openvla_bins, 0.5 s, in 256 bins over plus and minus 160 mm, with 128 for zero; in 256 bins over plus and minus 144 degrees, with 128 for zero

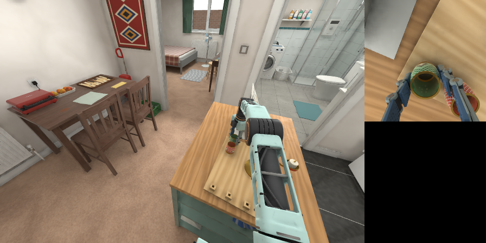R 353 122 899, 1 78 63, 26 60 -75, 56. Base. Camera 1509, 0 -78 -63

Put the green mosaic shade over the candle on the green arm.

128 116 118 128 128 128 94 128 128 128
